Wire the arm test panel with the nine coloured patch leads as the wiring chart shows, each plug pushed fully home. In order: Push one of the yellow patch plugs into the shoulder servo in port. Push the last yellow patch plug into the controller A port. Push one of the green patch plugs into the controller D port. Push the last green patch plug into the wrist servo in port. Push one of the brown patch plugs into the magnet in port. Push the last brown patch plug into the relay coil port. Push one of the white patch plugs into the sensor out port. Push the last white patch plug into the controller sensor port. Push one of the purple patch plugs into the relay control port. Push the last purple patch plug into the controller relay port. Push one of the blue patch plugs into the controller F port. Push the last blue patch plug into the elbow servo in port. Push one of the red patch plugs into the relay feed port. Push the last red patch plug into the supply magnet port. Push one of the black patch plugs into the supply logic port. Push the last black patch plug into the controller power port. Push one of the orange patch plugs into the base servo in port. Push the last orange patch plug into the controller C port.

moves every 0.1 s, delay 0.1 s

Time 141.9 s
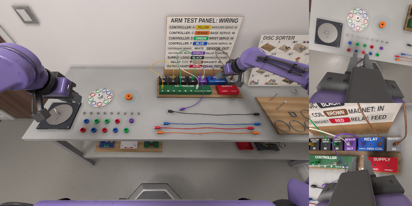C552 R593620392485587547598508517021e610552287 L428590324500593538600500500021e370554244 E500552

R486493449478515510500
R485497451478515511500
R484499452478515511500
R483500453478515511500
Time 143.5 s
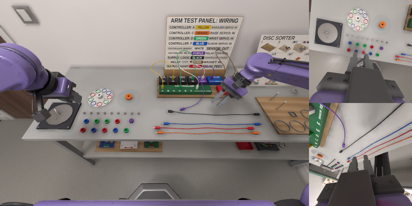C552 R571620342453587484574528438021e616542274 L428590324500593538600500500021e370554244 E500552

R469505498479516511500e490511520
R468505506479516511500e487515525
R467506515479516511500
R467508522480515511500
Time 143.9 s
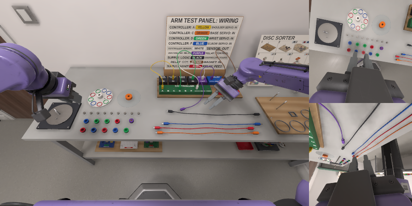C552 R562622341441577475559520422021e613545279 L428590324500593538600500500021e370554244 E500552

R466511529480515510500
R467516534481515510500
R469523534483513509500
R474530531486511508500
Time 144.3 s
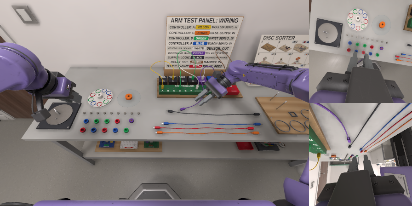C552 R552625350429564470545508411021e605552290 L428590324500593538600500500021e370554244 E500552

R482534523490508506500
R489533515
R494524507
R498514503
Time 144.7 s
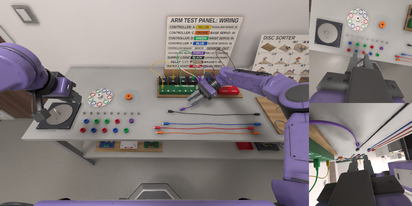C552 R547634356423556469538500407021e597564299 L428590324500593538600500500021e370554244 E500552

hold
R500501501500501500500
hold
hold
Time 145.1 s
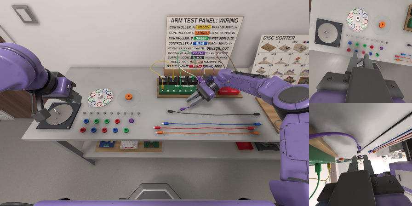C552 R546637357423556469537500407021e596567300 L428590324500593538600500500021e370554244 E500552

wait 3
R494505497
R487509495
R483515494501501500500
R483518494
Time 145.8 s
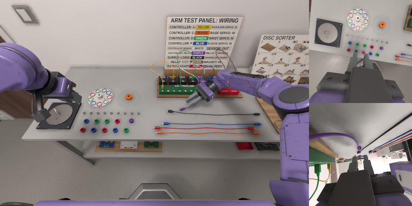C552 R545638356423556470536500407021e596567300 L428590324500593538600500500021e370554244 E500552

R488519496
R492518497
R496515498
R498512499
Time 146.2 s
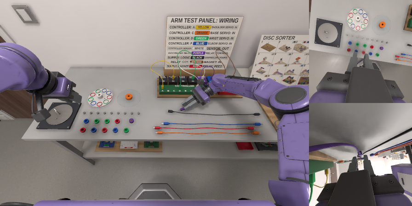C552 R541643355423556471536500407021e595568301 L428590324500593538600500500021e370554244 E500552

hold
R500504500
R500502500500500500497
R500502500500500500479
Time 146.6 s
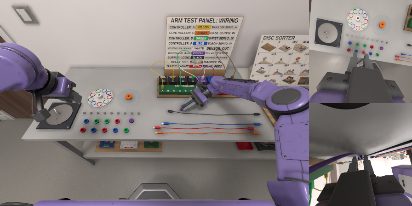C552 R540646355422556471536501407020e594570301 L428590324500593538600500500021e370554244 E500552

hold
hold
hold
hold
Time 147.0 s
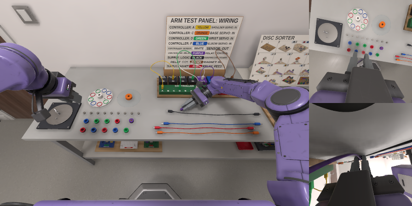C551 R540646355422556470536500407011e594570301 L428590324500593538600500500021e370554245 E500552

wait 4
R500488502501500499500
R502472502502499498500
R504452503506496496500
R508438502509494494500
R511430503513491491500e508450484
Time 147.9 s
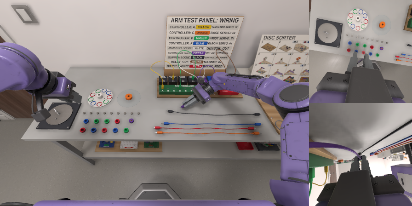C552 R541638355424558471537502407011e595565300 L428590324500593537600500500021e370554244 E500552

R513428504515489489500e506450482
R515430505517487487500
R516434505518486486500
R517439505519486486500
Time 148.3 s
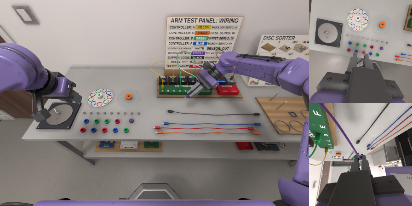C552 R545617356434571474548512413011e597550295 L428590324500593538600500500021e370554244 E500552

R517443505519486486500
R518447505519486486500
R518451505519486486500
R518455505520486486500
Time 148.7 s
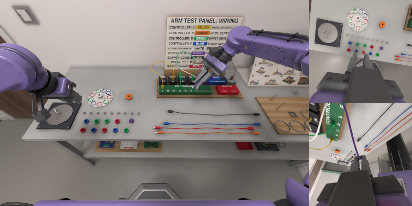C552 R550600358449584481562521424011e596538289 L428590324500593538600500500021e370554244 E500552

R518459505520487486500
R519463505520487486500e501479480
R519467505519487486500e503482481
R520471506519486486500
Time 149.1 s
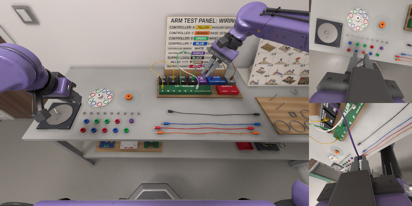C552 R555588360463593493575525439011e596529283 L428590324500593537600500500021e370554244 E500552

R520476506519486486500
R521481506519486486500
R521487505520487486500
R521493505520487486500
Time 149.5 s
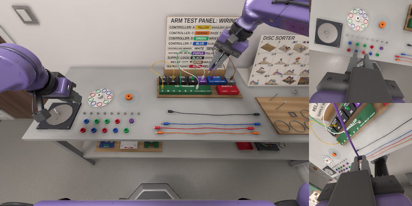C552 R561581361477597508586524455011e597525277 L428590324500593538600500500021e370554244 E500552

R521499505520487486500
R521507504519486486500
R520515504519486486500
R518528504519486486500e522507482
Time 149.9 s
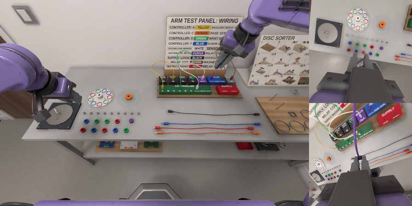C552 R568580363488596525594519472011e601523271 L428590324500593537600500500021e370554244 E500552

R516541504520487486500e522510485
R512555505519487487500e518513492
R508565507517488489500e512512501
R504571511514490491500e503512513
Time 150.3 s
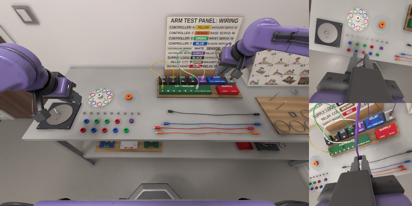C552 R573592365497590543599509488011e607525266 L428590324500593538600500500021e370554244 E500552

R501574517512492493500e494512525
R500571526509494494500e486516537
R499566535507495496500
R500555541
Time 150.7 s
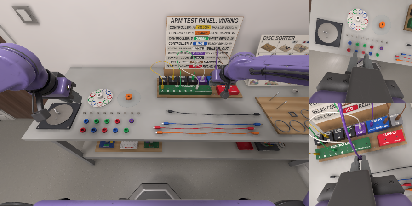C552 R573614370500585553600501497011e607529272 L428590324500593538600500500021e370554244 E500552

R500546542503498499500
R501535538
R501526532
R500516522
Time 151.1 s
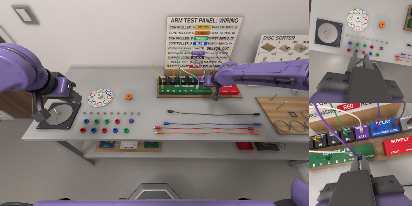C552 R573627382500583556600500500011e601536284 L428590324500593538600500500021e370554244 E500552

hold
hold
hold
hold
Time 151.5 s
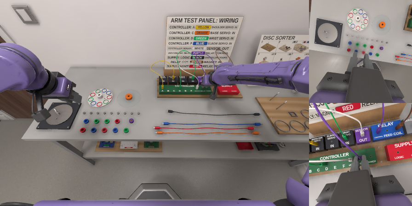C552 R573630386500583556600500500011e599540289 L428590324500593538600500500021e370554244 E500552

hold
hold
hold
hold
hold
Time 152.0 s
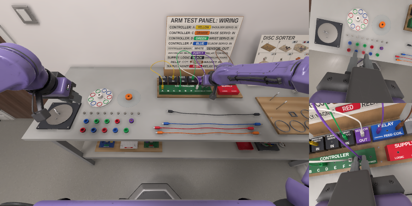C552 R573630386500583556600500500011e599540289 L428590324500593538600500500021e370554244 E500552

R500501500
R501503500
R501505500
R501506500
R500507500
R500507500
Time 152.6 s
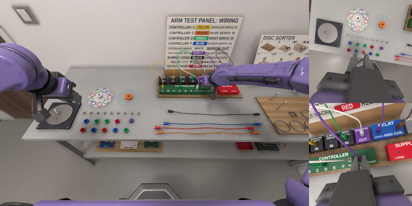C552 R574632386500583556600500500011e599540289 L428590324500593538600500500021e370554244 E500552

R500507500
R500507500
R500509500e501506503
R500510500
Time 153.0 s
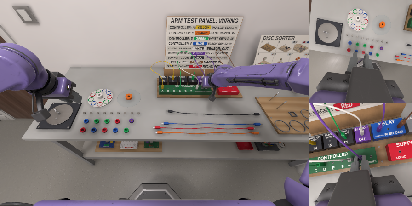C551 R574633386500583556600500500011e598541290 L428590324500593538600500500021e370554245 E500552

R500511500
R500510500
R500512500
R500514500
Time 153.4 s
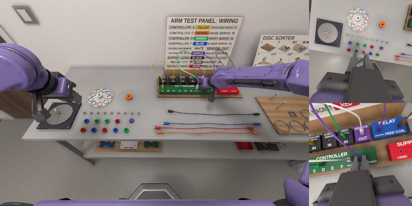C551 R574634387500582557600500499011e598542291 L428590324500593538600500500021e370554245 E500552

R500515500
R501516500
R500502501499500500500
hold
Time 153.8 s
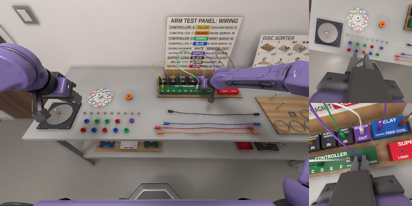C551 R574636387501582558600500499011e598542292 L428590324500593538600500500021e370554245 E500552

hold
hold
hold
hold
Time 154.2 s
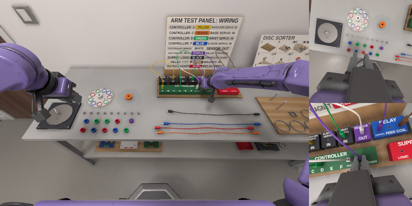C552 R573636386501582557600500500011e597542291 L428590324500593538600500500021e370554244 E500552

R500501500499500500510
R500500500
hold
hold
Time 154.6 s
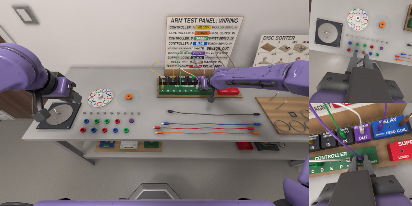C552 R573636386501583556600500500021e597542291 L428590324500593538600500500021e370554244 E500552

hold
R501497499
R500488492
R500477483499500501500
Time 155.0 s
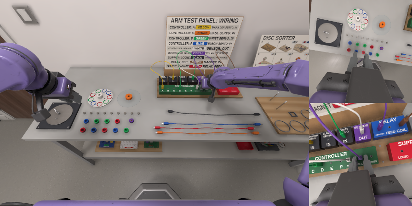C552 R573635386501583556600499500021e598542291 L428590324500593538600500500021e370554244 E500552

R497462471497503503500
R494453462494505506500e520474464
R490457458490509509500e520478466
R487467458487512512500e518486471
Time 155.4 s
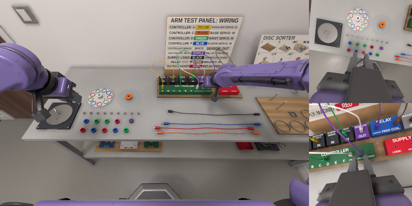C552 R573627380500584555600502497021e601535284 L428590324500593537600500500021e370554244 E500552

R485480461484514515500
R484488465483515516500
R483494467483516516500
R482496468483516516500
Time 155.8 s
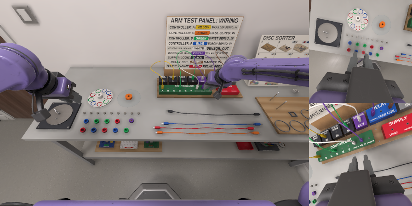C552 R569618368495590543598514483021e606532277 L428590324500593537600500500021e370554244 E500552

R482498469483516516500
R483499470483516517500
R483501470482516517500
R483502471482516517500e510507496
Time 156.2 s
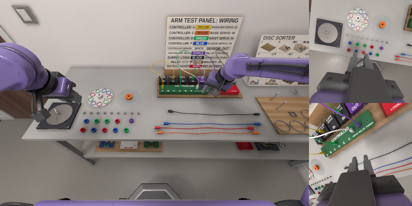C552 R564617359486595529590525465021e608531274 L428590324500593538600500500021e370554244 E500552

R482502471483516517500e511508496
R481502471483516516500e511509496
R480502471483516516500
R479503472483516516500
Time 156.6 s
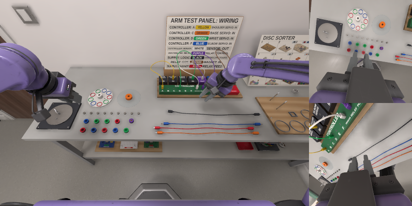C552 R559618350473595516578531445021e611533273 L428590324500593538600500500021e370554244 E500552

R478503473483516516500
R476504473483516517500
R475503474483516517500
R474504475484515517500
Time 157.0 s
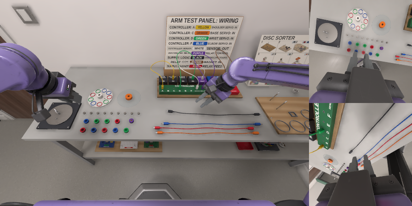C552 R553619342459591505562532428021e613536272 L428590324500593538600500500021e370554244 E500552

R472504478484515516500
R471504481484516516500
R469504484483516516500
R468504487483516516500
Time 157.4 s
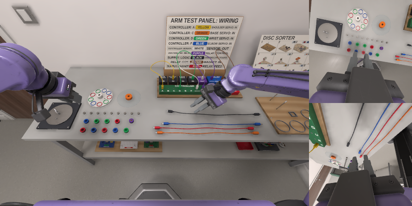C552 R545620335445583498544527414021e615538271 L428590324500593538600500500021e370554244 E500552

R467505490483516517500
R466507493484516517500e504521511
R466510496484516516500e504524513
R467514499485515516500
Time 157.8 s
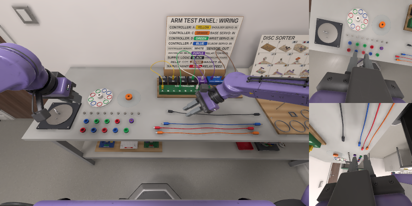C552 R535622331431572495525517405021e616543274 L428590324500593538600500500021e370554244 E500552

R470522501486514514500
R474530502488512513500
R481534502491509509500
R488533501
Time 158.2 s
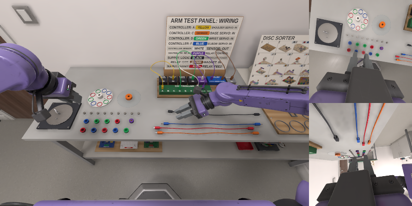C552 R525627331420560495509504400021e616551279 L428590324500593538600500500021e370554244 E500552

R494524501498503503500
hold
hold
R500502500
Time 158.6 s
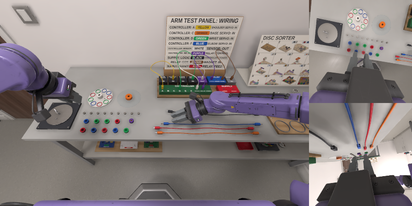C552 R522635331417556496504500400021e615557283 L428590324500593538600500500021e370554244 E500552

hold
hold
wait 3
R493505500
R486510501500501500500
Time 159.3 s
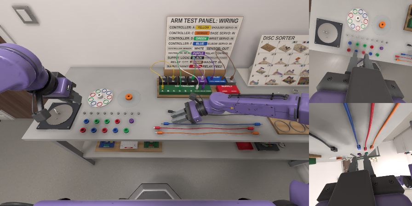C552 R522636331417556497504500400021e616558283 L428590324500593538600500500021e370554244 E500552

R481516501
R482519501
R487520501500501500500
R492520500
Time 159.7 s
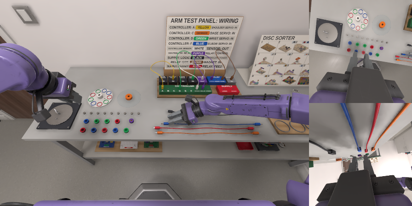C552 R518640331417556497503500400021e613560286 L428590324500593538600500500021e370554244 E500552

R496516500
R499513500
hold
hold
